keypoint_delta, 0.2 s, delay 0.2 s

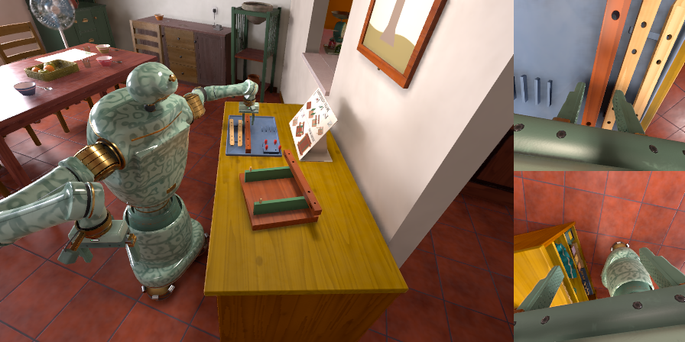R -333 621 372, 0 100 0, -100 0 -5, 110. L -4 764 1358, 0 100 0, -100 0 -4, 41. Base. Camera 851, 4 64 77, 100 -6 0

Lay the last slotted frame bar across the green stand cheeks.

R500500500 L500544501500500500500500500 B500500500
